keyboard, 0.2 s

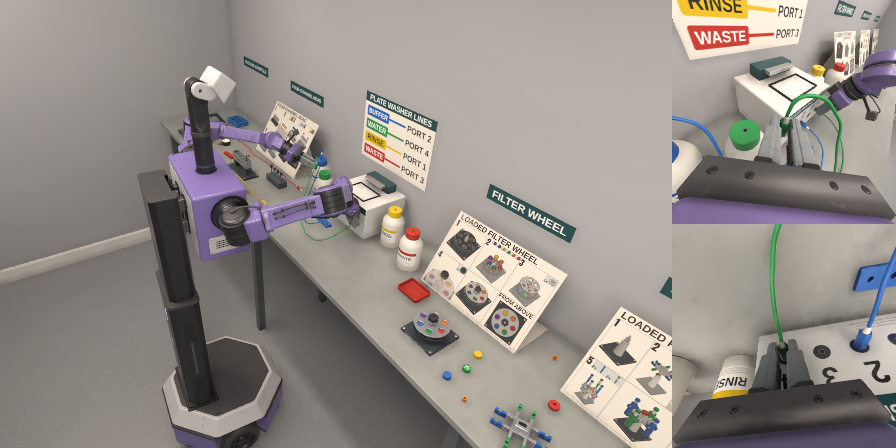R 127 1035 1548, 31 93 22, -58 0 82, 14. L -53 879 1763, 89 37 -27, -29 1 -96, 14. Base. Camera 1108, 3 56 83, 100 -5 0

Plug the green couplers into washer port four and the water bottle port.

R> a7 s4 j1 x14 L> x14
